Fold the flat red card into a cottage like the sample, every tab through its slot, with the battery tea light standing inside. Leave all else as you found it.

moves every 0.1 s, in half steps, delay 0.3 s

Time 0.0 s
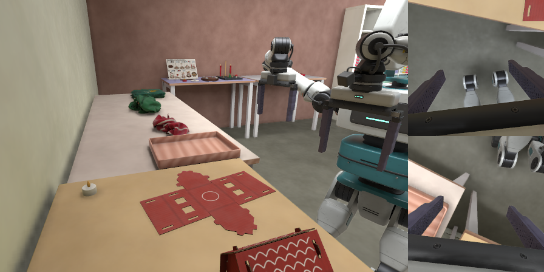C519 R573566492500600500563500422128e586518563 L594567393500600500437500578128e665512371

hold
R500496500 L500496500
R500486500e500486500 L500486500e500486500
R500470500e500470500 L500470500e500470500
R500458500e500460500 L500458500e500460500
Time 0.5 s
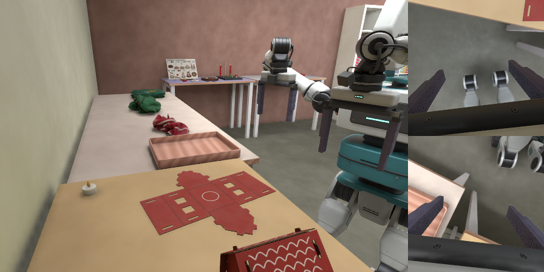C519 R573566492500600500563500422128e586518563 L594567393500600500437500578128e665512371

R500450500e502454498 L500450500e500456502
R500452500e502454498 L500452500e500456502
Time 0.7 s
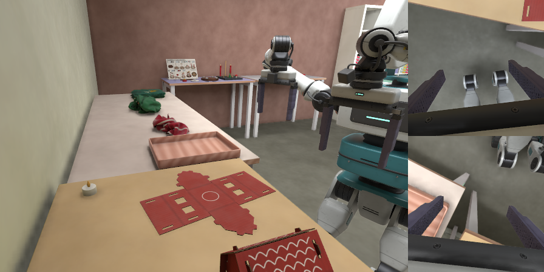C519 R573564492500600500563500422128e586517563 L594565393500600500437500578128e665511371

R500458500e500458500 L500458500e500458500
R500460500e500460500 L500460500e500458500
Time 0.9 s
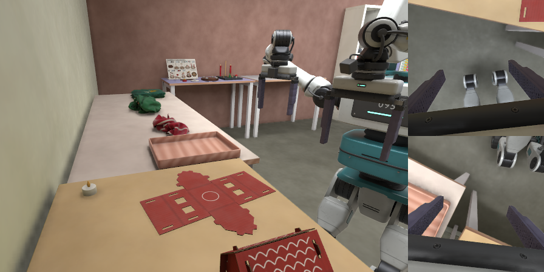C519 R573558492500600500563500422128e586512563 L594559393500600500437500578128e665506371

R500460500e500460500 L500462500e500460500
R500460500e500460500 L500460500e500460500
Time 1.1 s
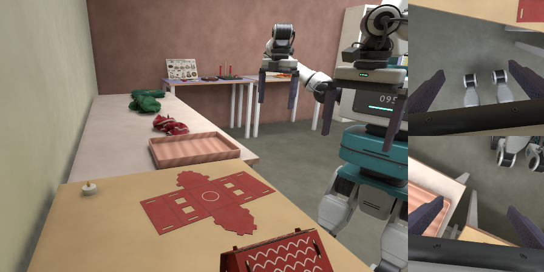C519 R573554492500600500563500422128e587507563 L594555393500600500437500578128e665501371

R500460500e500460500 L500460500e500460500
R500462500e500462500 L500462500e500462498
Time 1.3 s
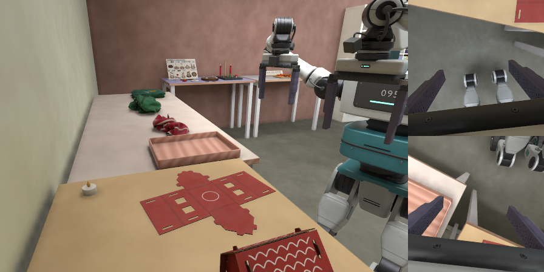C519 R573548492500600500563500422128e587502563 L594549393500600500437500578128e665496371

R500462500e500460500 L500462500e500462500
R500466500e498464500 L500466500e500462498
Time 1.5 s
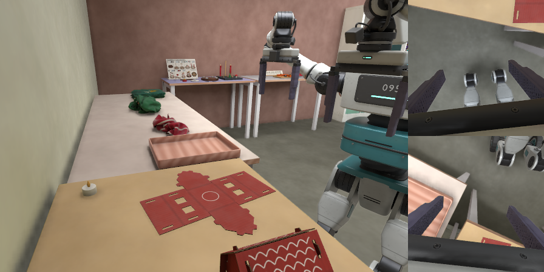C519 R573544492500600500563500422128e587498563 L594545393500600500437500578128e665492371

R500476500e496470501 L500476500e501466496
hold
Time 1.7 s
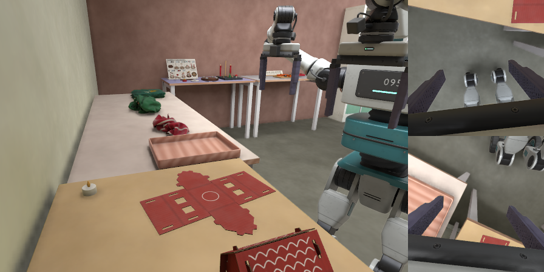C519 R573539492500600500563500422128e587493563 L594540393500600500437500578128e665488371

hold
R500500500
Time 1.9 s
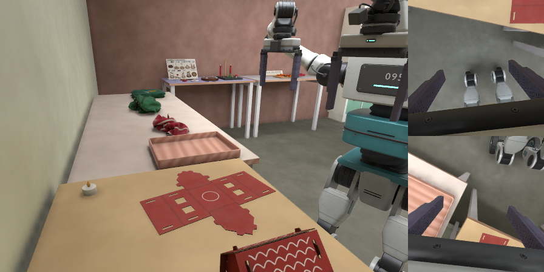C519 R573536492500600500563500422128e587489563 L594537393500600500437500578128e665483371

L500496500
hold
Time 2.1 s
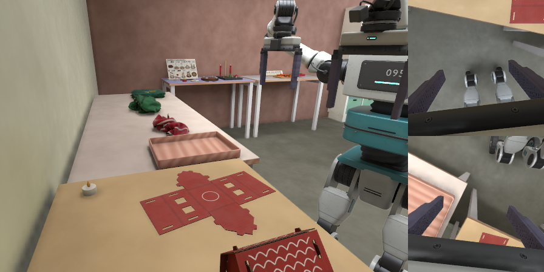C519 R573535492500600500563500422128e586487563 L595536393500600500437500578128e665481371

hold
B506500498
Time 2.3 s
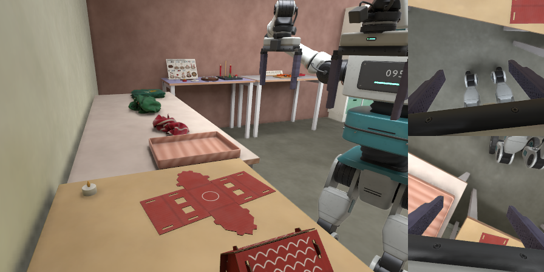C519 R573535492500600500563500422128e586487563 L594536393500600500437500578128e665481371

B517500494
B529500490
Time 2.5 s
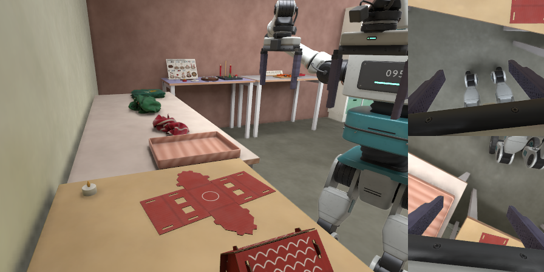C519 R573535492500600500563500422128e586487563 L595536393500600500437500578128e665481371

B539500487
B548499484
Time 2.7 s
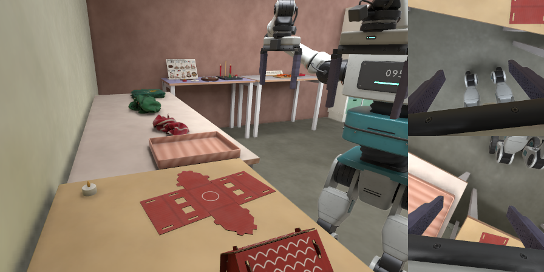C519 R572535492500600500563500422128e586487563 L593536393500600500437500578128e664481370

B555499481
B560499480
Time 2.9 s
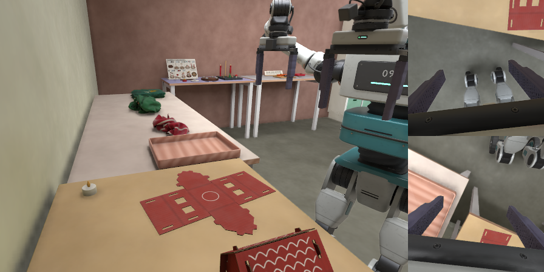C519 R566535489500600500561500421128e583487561 L586536389500600500439500579128e658481367

B563499479
B564498478
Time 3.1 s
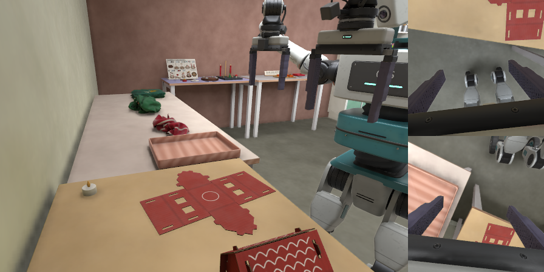C519 R558535485500600500559500419128e577487557 L575536385500600500441500581128e647481361

B562498479
R500500502 B558499480
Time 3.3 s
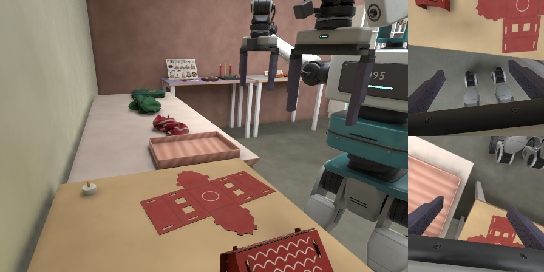C519 R547535480500600500556500417128e569487552 L561536380500600500444500583128e633481354

B552499482
B545500485
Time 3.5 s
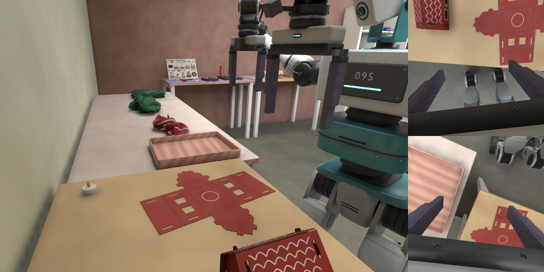C519 R536535476500600500554500416128e560487547 L546536375500600500446500584128e618481346

B535500488
B525500491
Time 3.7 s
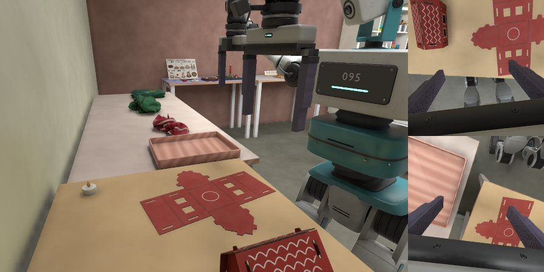C519 R528535473500600500552500414128e552487542 L536536372500600500448500586128e603481340

B513500495
hold
